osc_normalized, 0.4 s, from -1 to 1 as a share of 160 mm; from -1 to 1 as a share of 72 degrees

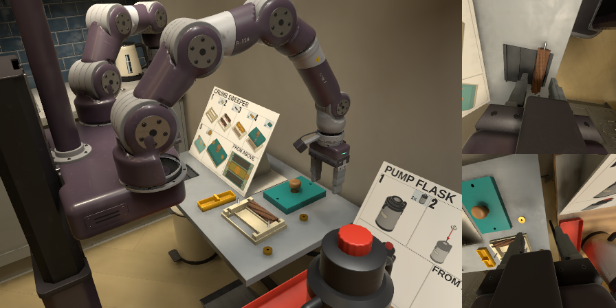R 510 -226 164, 1 0 -100, 2 -100 0, 64. L 275 315 71, 0 0 -100, -100 -1 0, 44. Base. Camera -107 -775 673, 45 76 -46, 85 -53 -5

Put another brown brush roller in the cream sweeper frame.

[0.000, 0.000, 0.000, 0.000, 0.000, 0.000, -0.36, -0.008, -0.003, -0.166, 0.000, 0.000, 0.000, 0.06, 0.000, 0.000, 0.000]
